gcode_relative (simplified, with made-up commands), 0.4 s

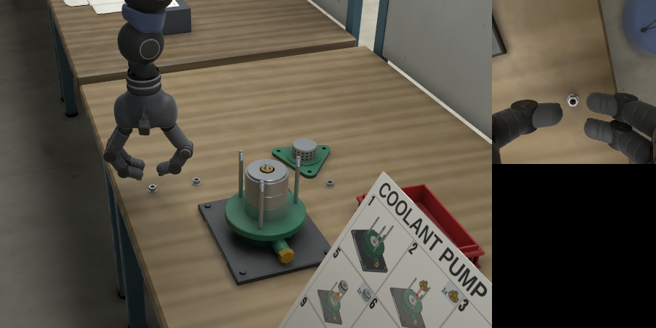R 320 -593 44, 0 0 -100, 1 100 0, 22, tips 0 -23 158, 15 22 160, -15 22 160. Base. Camera -749 -729 752, 84 -3 -54, -3 -100 1

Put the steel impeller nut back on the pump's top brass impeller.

G91 G1 X-0.3 Y1.3 Z-21.9 A0.0 B0.0 C0.0 S22.6
